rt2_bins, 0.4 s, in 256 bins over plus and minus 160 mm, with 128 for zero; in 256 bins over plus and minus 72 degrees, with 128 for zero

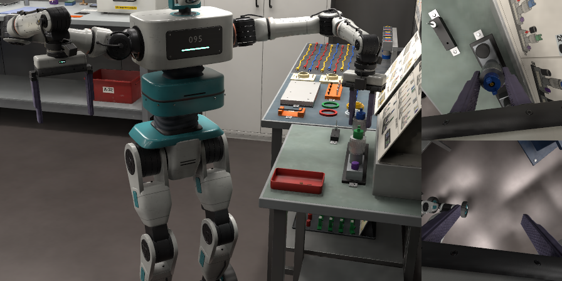R 342 -487 246, 0 0 -100, 0 -100 0, 128. L 482 436 111, 0 0 -100, 85 52 0, 46. Base. Camera 1883 -815 771, -83 42 -37, 45 89 -1

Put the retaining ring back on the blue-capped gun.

0 128 128 128 128 128 128 0 128 128 127 128 128 108 184 128 128 128
